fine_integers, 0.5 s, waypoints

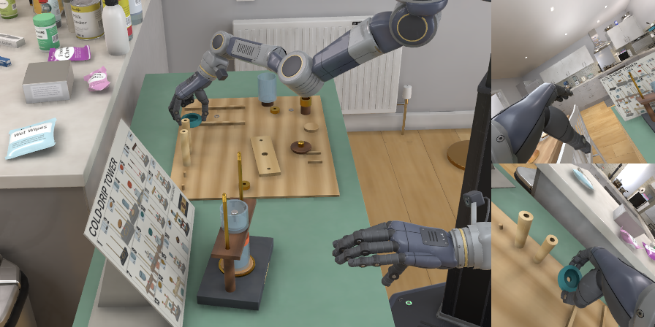R 126 -818 72, 0 0 -100, 64 -77 0, 51, tips 15 13 124, 24 79 126, 6 79 125, -10 42 56, -22 42 51. L 712 -67 289, 26 -68 -69, -43 56 -71, 96, tips 15 12 123, 21 -106 124, 4 -106 125, -13 -107 122, -28 -104 102. Base. Camera 1501 203 1013, -72 -44 -54, -50 86 -3
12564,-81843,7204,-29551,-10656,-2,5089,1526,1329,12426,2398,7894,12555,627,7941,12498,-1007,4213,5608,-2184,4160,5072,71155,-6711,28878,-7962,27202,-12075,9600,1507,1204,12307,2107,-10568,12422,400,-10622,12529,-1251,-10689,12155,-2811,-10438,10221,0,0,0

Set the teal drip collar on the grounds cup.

14452,-76716,13504,-29813,-9959,25,3645,1642,2216,12426,2298,7394,12455,626,7539,12497,-1007,4313,5608,-2108,4078,5133,71177,-6671,28865,-7963,27202,-12074,9600,1507,1204,12307,2107,-10568,12422,400,-10622,12529,-1251,-10689,12155,-2811,-10438,10221,10,8,3
